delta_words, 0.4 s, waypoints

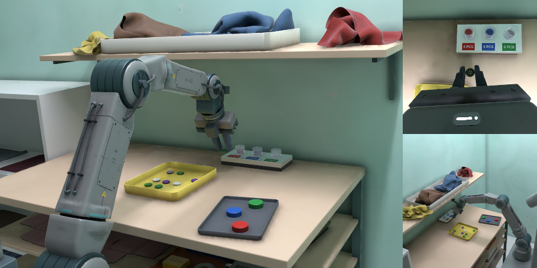R 43 371 1340, 21 87 44, 90 1 -43, 22. Base. Camera 451, -2 24 97, 100 6 0

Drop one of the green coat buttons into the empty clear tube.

R right 102 away 26 cw 7 close 2 B500500500
